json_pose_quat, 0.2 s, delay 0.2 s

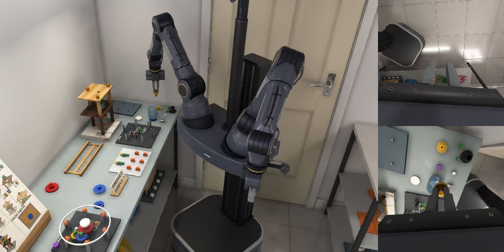R 0 -610 193, 0 0 -100, -83 55 0, 11. L 320 440 326, 0 0 -100, 86 50 0, 22. Base. Camera 1022 936 1165, -53 -64 -56, -77 63 2
{"right": {"position": [0.000, -0.610, 0.193], "rotation": [0.002, 0.473, -0.881, 0.001], "gripper": 0.011}, "left": {"position": [0.320, 0.440, 0.326], "rotation": [0.003, -0.498, -0.867, -0.001], "gripper": 0.022}, "base": [0.000, 0.000, 0.000]}

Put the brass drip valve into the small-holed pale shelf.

{"right": {"position": [0.089, -0.623, 0.249], "rotation": [0.004, 0.554, -0.833, 0.000], "gripper": 0.000}, "left": {"rotation": [0.003, -0.498, -0.867, 0.000]}}
